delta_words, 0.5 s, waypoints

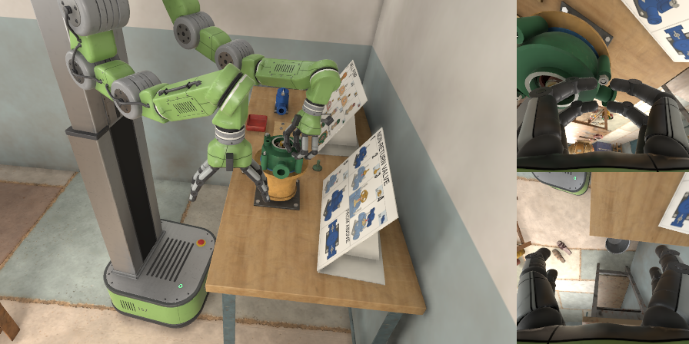R -39 529 586, 0 100 -1, 100 0 5, 126, tips 18 -82 142, 18 82 142, -18 82 142, -18 -82 142. L 145 616 868, -21 97 -10, 41 -1 -91, 15, tips 18 16 130, 18 -15 130, -18 -14 129, -18 14 129. Base. Camera 836, 3 62 78, 100 -5 0

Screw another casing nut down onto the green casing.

R right 0 tipaway 0t500499500i500500500m500500500r500500500 L right 15 up 1 near 10 ccw 66 tipleft 1 open 1t500500501i500499500m500499501r500502501 B500500500
